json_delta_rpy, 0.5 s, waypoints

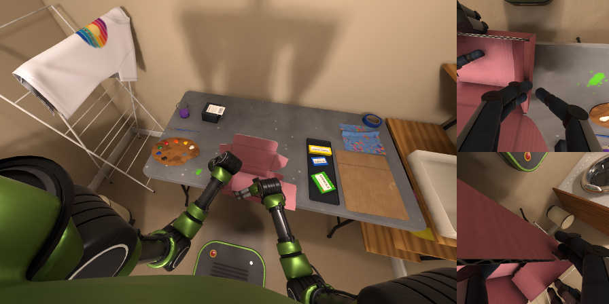R 427 11 796, -5 63 -78, -69 54 48, 66, tips 0 -38 143, 12 42 146, -12 48 146. L 486 127 854, 25 -10 -96, 7 99 -9, 8, tips 0 13 146, 12 -9 146, -12 -16 148. Base. Camera 98 16 1650, 54 11 -83, 21 -98 0

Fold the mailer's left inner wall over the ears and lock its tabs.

{"right": {"position": {"x": -6.6, "y": 0.7, "z": -13.2}, "rotation": {"roll": 0.5, "pitch": 2.7, "yaw": -0.1}, "grip": 0.57, "thumb": {"thumb_x": 0.0, "thumb_y": -7.1, "thumb_z": 2.6}, "index": {"index_x": 0.0, "index_y": 0.4, "index_z": 0.0}, "middle": {"middle_x": 0.0, "middle_y": -4.4, "middle_z": 0.2}}, "left": {"position": {"x": 0.5, "y": -4.2, "z": 16.0}, "rotation": {"roll": 0.2, "pitch": 0.0, "yaw": 0.0}, "grip": 0.08, "thumb": {"thumb_x": 0.0, "thumb_y": 0.3, "thumb_z": 0.1}, "index": {"index_x": 0.0, "index_y": -5.9, "index_z": 1.7}, "middle": {"middle_x": 0.0, "middle_y": 3.4, "middle_z": -1.1}}, "base": {"forward": 0.0, "left": -0.1, "turn_left": 0.0}}
